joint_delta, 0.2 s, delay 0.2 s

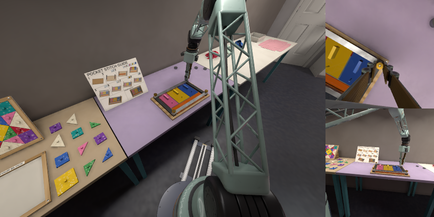R joints 15 54 72 0 55 -63, 952 -255 78, -1 0 -100, 74 -67 -1, 25. Torso joints 37. Base. Head -13 48. Camera 57 192 705, 66 -15 -74, -23 -97 0

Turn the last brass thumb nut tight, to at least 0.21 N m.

R499501497497502885491 B500500500
